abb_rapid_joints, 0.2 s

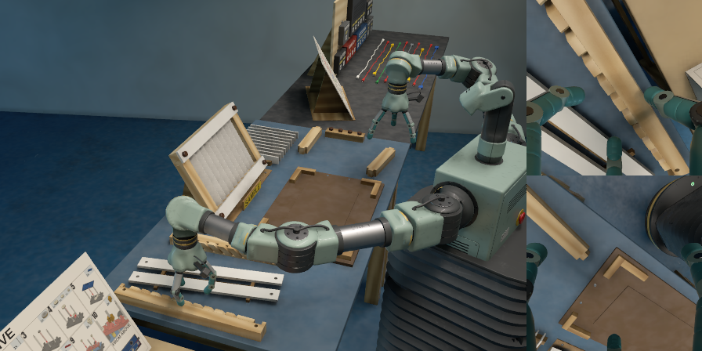R joints 119 52 -100 107 -110 120 78, 444 -277 1030, -1 0 -100, -44 90 0, 142, tips 0 -82 147, 71 41 147, -71 41 147. L joints 89 63 -82 51 -135 118 54, 497 623 895, 0 0 -100, -29 96 0, 69, tips 0 43 147, 37 -21 147, -37 -21 147. Torso joints 282. Base. Camera -391 1361 1886, 57 -66 -50, -76 -65 0
T_ROB_R: MoveAbsJ [119.1,51.9,-100.2,107.2,-110.3,120.2,77.6], vmax, fine, tool0;
T_ROB_R: g_MoveTo 142.1;
T_ROB_R: Set_thumb [0.0,-81.8,146.7];
T_ROB_R: Set_index [70.7,40.8,146.7];
T_ROB_R: Set_middle [-70.7,40.8,146.7];
T_ROB_L: MoveAbsJ [89.5,63.3,-81.9,50.6,-134.9,117.8,54.0], vmax, fine, tool0;
T_ROB_L: g_MoveTo 69.3;
T_ROB_L: Set_thumb [0.0,43.1,146.7];
T_ROB_L: Set_index [36.8,-21.2,146.8];
T_ROB_L: Set_middle [-36.8,-21.1,146.8];
Set_torso [282.0];
Set_base [0.0,0.0,0.0];

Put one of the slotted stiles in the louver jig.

T_ROB_L: MoveAbsJ [89.1,62.4,-81.6,47.6,-135.0,117.2,55.2], vmax, fine, tool0;
T_ROB_L: g_MoveTo 69.8;
T_ROB_L: Set_thumb [0.0,43.4,147.2];
T_ROB_L: Set_index [37.1,-21.3,146.9];
T_ROB_L: Set_middle [-37.2,-21.2,146.9];
